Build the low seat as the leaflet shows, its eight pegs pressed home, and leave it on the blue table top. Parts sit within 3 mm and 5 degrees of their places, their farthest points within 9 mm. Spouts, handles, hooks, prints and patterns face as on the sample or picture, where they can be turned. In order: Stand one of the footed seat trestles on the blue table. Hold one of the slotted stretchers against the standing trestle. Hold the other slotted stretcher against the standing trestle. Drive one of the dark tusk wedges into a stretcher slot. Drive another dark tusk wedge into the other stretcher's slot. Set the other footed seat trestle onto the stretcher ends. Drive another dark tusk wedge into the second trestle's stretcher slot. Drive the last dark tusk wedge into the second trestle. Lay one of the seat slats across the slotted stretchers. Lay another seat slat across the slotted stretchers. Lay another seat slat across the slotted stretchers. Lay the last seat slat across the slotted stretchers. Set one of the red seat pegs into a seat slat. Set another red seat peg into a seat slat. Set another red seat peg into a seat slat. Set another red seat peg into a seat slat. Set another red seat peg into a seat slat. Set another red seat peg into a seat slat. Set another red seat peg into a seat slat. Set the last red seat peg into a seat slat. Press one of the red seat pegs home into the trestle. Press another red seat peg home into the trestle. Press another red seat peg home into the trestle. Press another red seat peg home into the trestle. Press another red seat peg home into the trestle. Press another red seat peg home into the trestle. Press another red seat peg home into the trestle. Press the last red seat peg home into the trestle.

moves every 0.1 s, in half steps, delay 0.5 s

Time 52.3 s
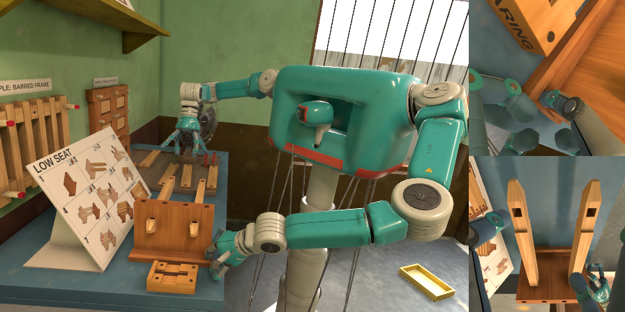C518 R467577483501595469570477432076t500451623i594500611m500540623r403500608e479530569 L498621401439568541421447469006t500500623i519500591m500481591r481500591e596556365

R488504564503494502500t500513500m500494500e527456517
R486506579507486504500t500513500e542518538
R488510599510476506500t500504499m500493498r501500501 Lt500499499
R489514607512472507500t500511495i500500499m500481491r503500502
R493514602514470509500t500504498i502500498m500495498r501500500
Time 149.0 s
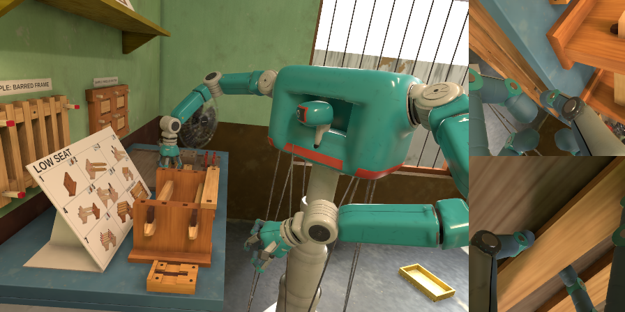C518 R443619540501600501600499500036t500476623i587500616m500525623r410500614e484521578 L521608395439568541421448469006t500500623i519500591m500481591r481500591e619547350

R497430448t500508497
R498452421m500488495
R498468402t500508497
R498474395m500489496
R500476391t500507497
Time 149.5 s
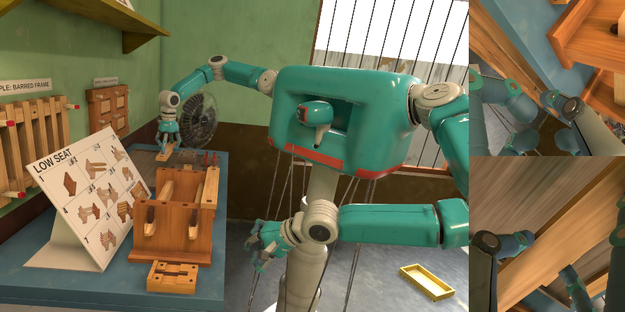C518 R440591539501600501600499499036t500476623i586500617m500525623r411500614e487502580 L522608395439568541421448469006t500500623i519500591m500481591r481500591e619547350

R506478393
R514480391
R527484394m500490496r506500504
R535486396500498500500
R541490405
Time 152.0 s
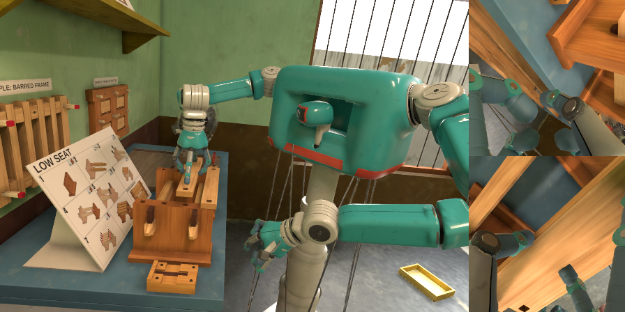C518 R480578438500600502600500501036t500475623i587500616m500525623r414500616e468531509 L521608395439568541421448469006t500500623i519500591m500481591r481500591e619547350

R502506501t500502499m500497499r501500501
Rt500499500i501500500m500501500r501500501
R501500503t500498500m500502500r501500501
Rt500497500m500503500
Ri499500500r501500501
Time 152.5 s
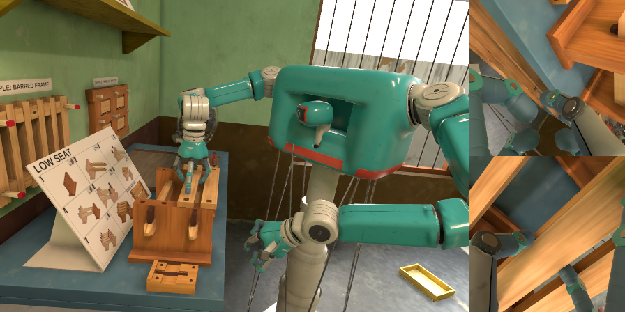C518 R480585438500600502600500501036t500475623i587500616m500525623r414500616e469534509 L522608395439568541421448469006t500500623i519500591m500481591r481500591e619547350

hold
R502498501
R502486501i501500500r503500502
R502472504i499500501
R499454513i501500500r499500499
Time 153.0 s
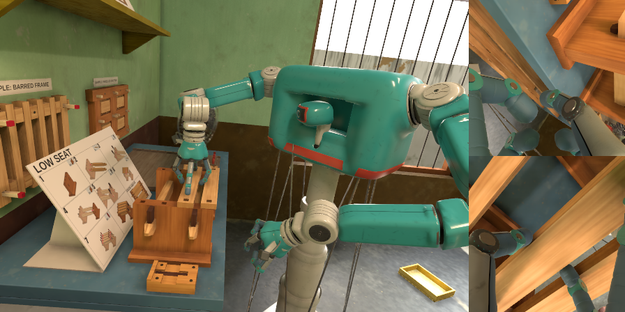C518 R480585438500600502600500502042t500473623i586500616m500528624r412500615e469535509 L522608395439568541421448469006t500500623i519500591m500481591r481500591e619547350

R495446530t500496500i506500496m500503500r495500496
R490458560t500495500i508500494m500504500r493500495
R487476589500498500500i507500494r492500494
R482486604500496500500i506500495r494500495
R482490607i503500497
R482498607500498500500i503500497r498500498
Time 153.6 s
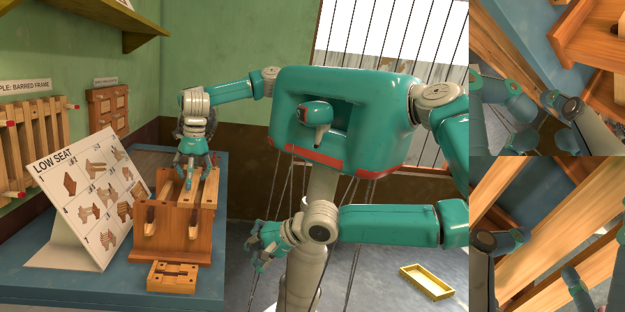C518 R480580439500600503600500501044t500472623i586500617m500529624r414500617e469532510 L522608395439568541421448469006t500500623i519500591m500481591r481500591e619547350

R481506609500498500500i502500498r498500498
R482514607500496500500i502500498
R483522603r497500497
R484528594
R484530585500498500500
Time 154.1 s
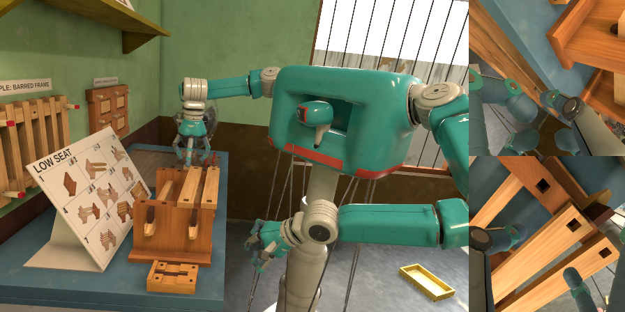C518 R476574462500600502600500503052t500467623i594500611m500533624r406500610e466527533 L522608395439568541421448469006t500500623i519500591m500481591r481500591e619547350

R487532577
R488532575500498500500
R488534575500496500500
R487538577
R486542579498498499500
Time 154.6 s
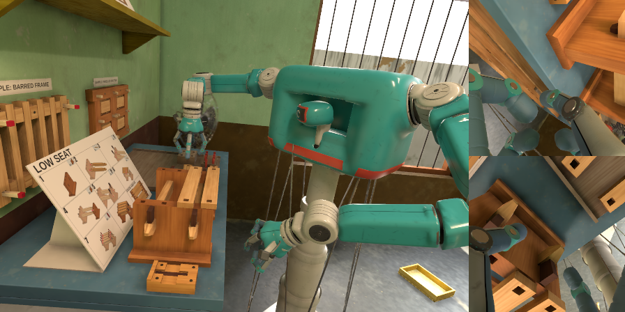C518 R471579490500600502600500505053t500467623i596500609m500533624r406500610e473519562 L522608395439568541421448469006t500500623i519500591m500481591r481500591e619547350

R485546580498498499500
R485550583500496500500
R487550581
R488544571499498502500
R493534557
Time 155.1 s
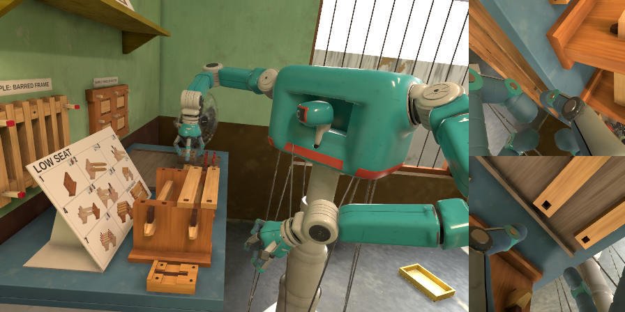C518 R467589511501600501600499508053t500467623i596500609m500533624r406500610e483509576 L522608395439568541421448469006t500500623i519500591m500481591r481500591e619547350

R496518533
R498504511
hold
hold
hold
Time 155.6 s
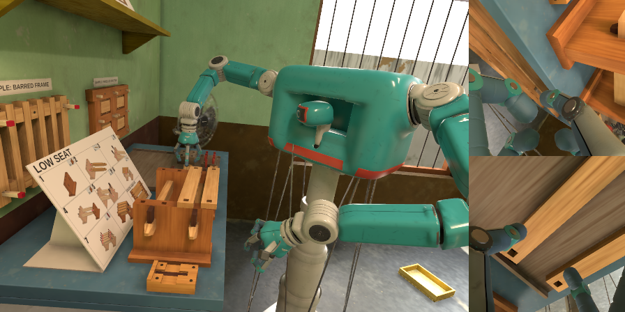C518 R464603532501600500599499510053t500467623i596500609m500533624r406500610e489503582 L522608395439568541421448469006t500500623i519500591m500481591r481500591e619547350

hold
R501498498
hold
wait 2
R503528511
R502556520
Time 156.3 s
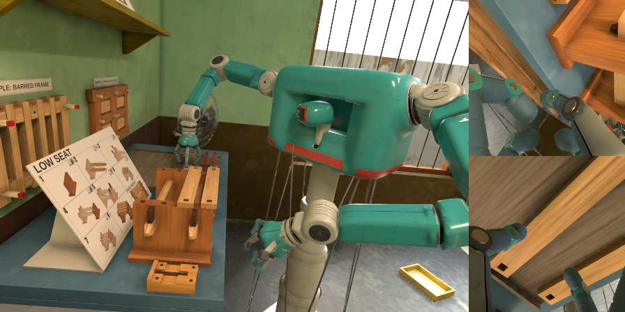C518 R463605536501600500599499510053t500467623i596500609m500533624r406500610e490502583 L522608395439568541421448469006t500500623i519500591m500481591r481500591e619547350

R500560519
R499550513t500505500m500495500r498500498
R503544507m500494500
R502536501t500506500
R500520500t500506500m500494500
R499506502t500503499m500496499
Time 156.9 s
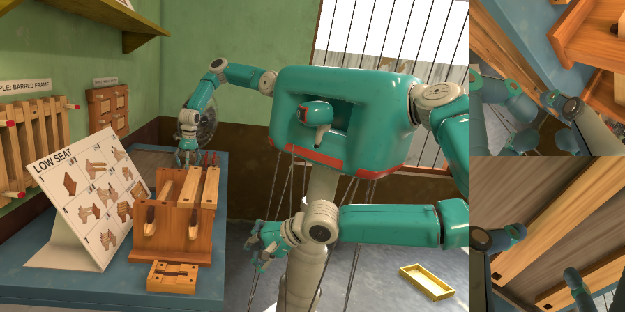C518 R463612538501600500599499510053t500467623i596500609m500533624r406500610e489507583 L522608395439568541421448469006t500500623i519500591m500481591r481500591e619547350

Rt500509497i498500502m500486495r499500499
R502498501t500513494i495500504m500480491r502500502
Rt500512495m500482492r505500504
Rt500512495i495500504r506500504
R502492501t500512495i495500504m500482492r506500504
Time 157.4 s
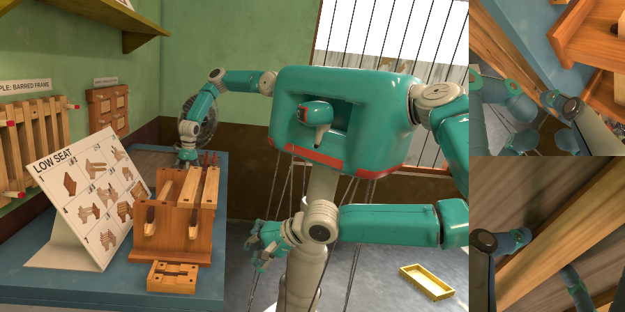C518 R463623540501600500599499511041t500473623i596500609m500527624r406500611e489516583 L522608395439568541421448469006t500500623i519500591m500481591r481500591e619547350

R499464502t500513495i495500504r505500504
R496432500i494500504r506500504
R494404498
R494392498
R494388498
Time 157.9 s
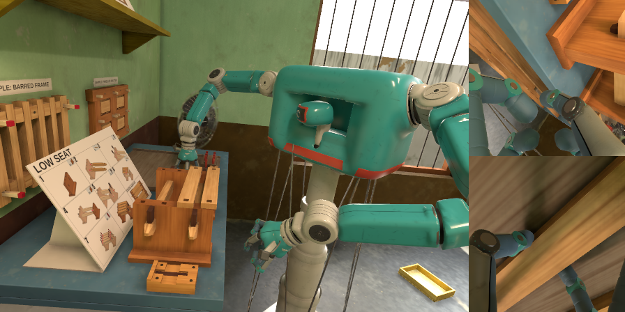C518 R463623540501600500599499511035t500475622i591500612m500524623r409500613e489516583 L522608395439568541421448469006t500500623i519500591m500481591r481500591e619547350

R495392492t500512495i494500504m500483493r506500504
R498404473
R500420451
R502438426500502500500
R504448408500504500500t500511496m500484494
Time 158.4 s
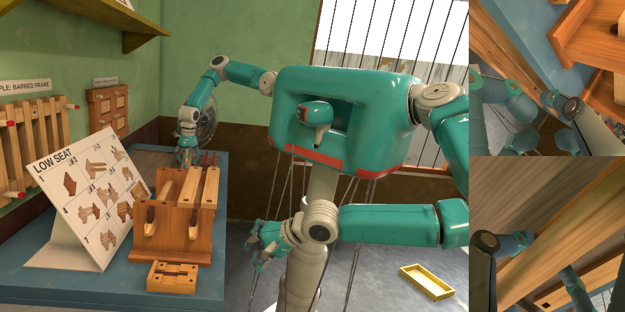C518 R462604540501600500599499510035t500475623i589500614m500524623r412500615e490500583 L522608395439568541421448469006t500500623i519500591m500481591r481500591e619547350

R506454400e459570486
R507456398500502500500
R508462394500504500500t500510496m500485494
R507470391t500509496m500486494
R507480391500502500500t500508497m500487495
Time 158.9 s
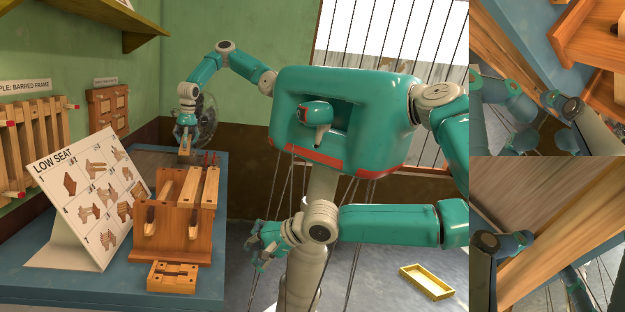C518 R461581529500600500600499510036t500475623i589500614m500525623r412500616e492487581 L522608395439568541421448469006t500500623i519500591m500481591r481500591e619547350

R507488391500502500500m500488495
R507494398t500507497m500489495
R508500408500502500500i494500504m500489496
R507504414500504500500
R508506413t500508497
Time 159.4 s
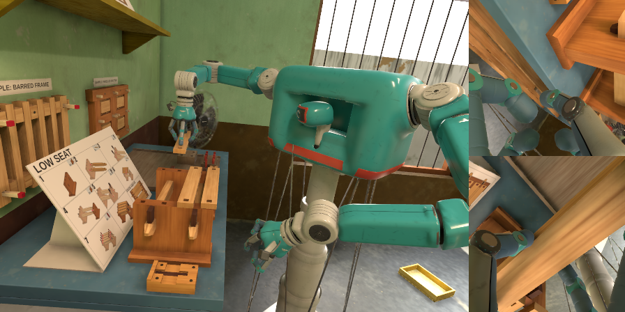C518 R462571500500600501600500507036t500475623i588500615m500525623r413500616e478509571 L522608395439568541421448469006t500500623i519500591m500481591r481500591e619547350

R507510410497502501500m500488495
R507512407499502502500
R508516405499504502500
R509518404
R508518415
